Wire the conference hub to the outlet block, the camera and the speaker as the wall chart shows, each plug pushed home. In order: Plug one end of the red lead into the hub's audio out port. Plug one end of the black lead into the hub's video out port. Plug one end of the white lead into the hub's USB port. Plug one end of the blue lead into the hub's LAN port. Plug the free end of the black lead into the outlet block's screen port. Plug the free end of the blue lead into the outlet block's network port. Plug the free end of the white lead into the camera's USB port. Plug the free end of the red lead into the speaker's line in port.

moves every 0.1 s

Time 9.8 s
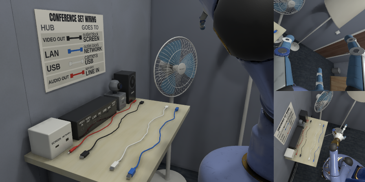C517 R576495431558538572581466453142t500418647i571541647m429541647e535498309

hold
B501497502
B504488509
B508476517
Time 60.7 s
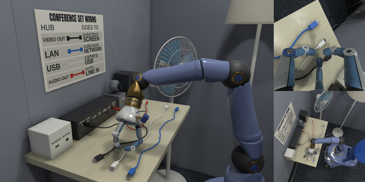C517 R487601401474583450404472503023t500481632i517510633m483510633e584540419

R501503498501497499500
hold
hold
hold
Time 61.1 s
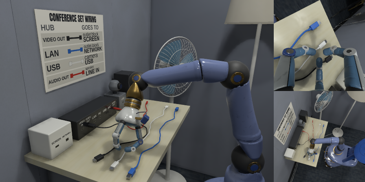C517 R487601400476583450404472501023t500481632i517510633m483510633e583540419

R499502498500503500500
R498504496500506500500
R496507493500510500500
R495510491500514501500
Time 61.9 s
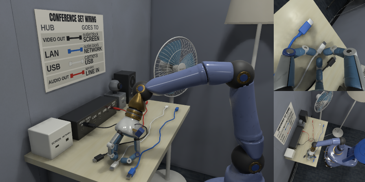C517 R484609396465583457407472523023t500481632i517510633m483510633e586539418

R500507499
R500504500
hold
hold
Rt500505500i496497500m504497500
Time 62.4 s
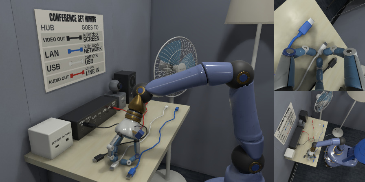C517 R484610396465583457407472523022t500482632i517510633m484510633e585539418

R500503500
Rt500505500i496497500m504497500
R500503500t500504501i496498500m504497500
R499503500t500503501i496498500m504497500
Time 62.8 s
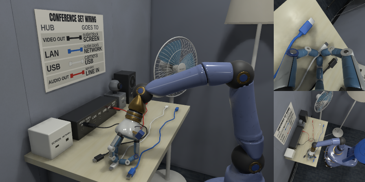C517 R484610396465583457407472523009t500488632i512507633m489507633e585539418

R499503500t500504501i496498500m504497500
Rt500504500i496497500m504497500
Rt500500499i499499499m501499499
R499501500t500503498i495497497m504497497
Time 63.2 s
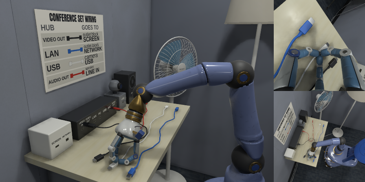C517 R484610396465583457407472523006t500490633i511506633m491506633e585539418

R499497500t500504497i493496496m505496496
R500492500
R500488500t500503498i497499499m504497497
R500486500
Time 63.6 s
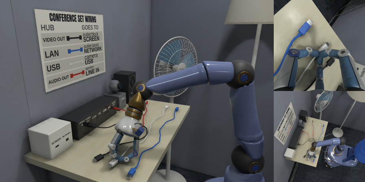C517 R484607396465583457407472523002t500490633i506503630m492506633e586539418

R500484500
R500486500
R500493500
hold
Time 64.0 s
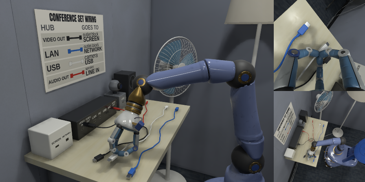C517 R484602396465583457407472523002t500490633i506503630m492506633e587539418

hold
hold
R499495501500503500500t500505497i497499498m506495495
R499489503499506501500t500506496i496498497m507495494
R498480505499510501500
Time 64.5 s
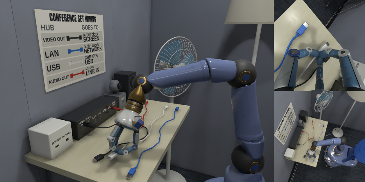C517 R484600396463583458408472527002t500490633i506503630m492506633e588539418

R497474507499514501500
R496470509498517502500
R496469511497519503500
R496472512497519504500t500506496i495497497m508494493
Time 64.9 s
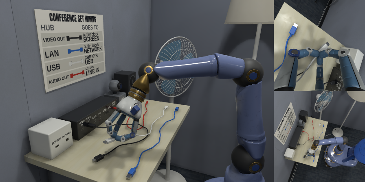C517 R482588400452581466417471548002t500491633i506503630m492506633e593538418

R496475512497518506500t500507495i494497496m509493492
R497478513496518507500t500508495i493496496m510492492
R497481514496518508500
R497483515496518509500t500507495i494497496m509493492
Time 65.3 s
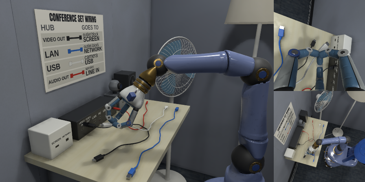C517 R480578406437574477436467570001t500491633i505503630m492506633e601537418

R497485516497517509500t500508494i493496495m511492491
R498487518498518509500
R499490520499518508500t500507495i494497496m509493492
R500491521499519507500t500508494i494496495m510492491
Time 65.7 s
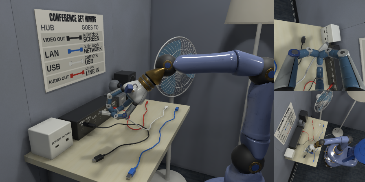C517 R479573414424564492461464585001t500491633i505503630m492506634e608537418

R501493523499519505500t500507495i494497496m509493492
R503496525499519503500t500508494i494496495m510492491
R504498527500520502500i493496495m511492491
R507500530500521501500
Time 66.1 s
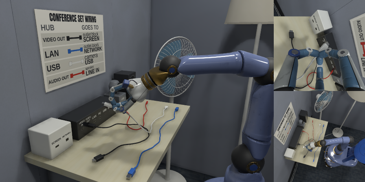C517 R480571425421560513488464592001t500491633i505503630m492506634e610537416

R510501533500520500500
R513505538499518498500e500500502
R513511542498516495500
R510519545496512492500
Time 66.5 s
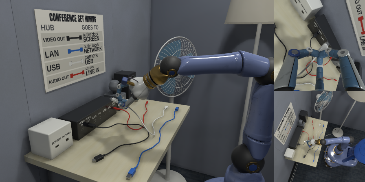C517 R485573442429563532511465593001t500491633i505503630m492506634e610537416

R506525546495508490500
R499532544494504488500t500506496i496498497m508494493
R493537540494501487500
R486539536494500488500
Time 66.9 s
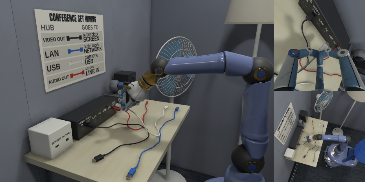C517 R485586460443576531513471595001t500491633i505503630m492506634e599537419

R482537531495500489500
R481531523497500492500
R483522516498500496500t500507495i495497496
R488512509t500508495i494497496m510493492
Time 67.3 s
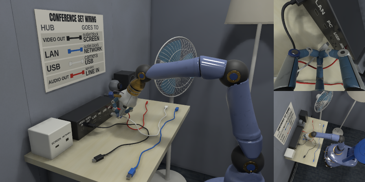C517 R478600470453584526509476597001t500491633i505503630m492506634e583540424

R492505505t500507495i495497496m509493492
R497501501t500506496i496498497m508494493
hold
hold
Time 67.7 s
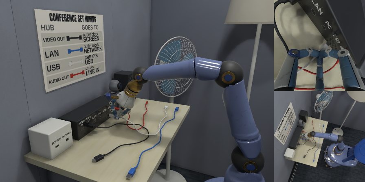C517 R476601472453584526510476597001t500491633i505503630m492506634e581541425

hold
R499499500499500500500
R498499501
R496499502498499501500
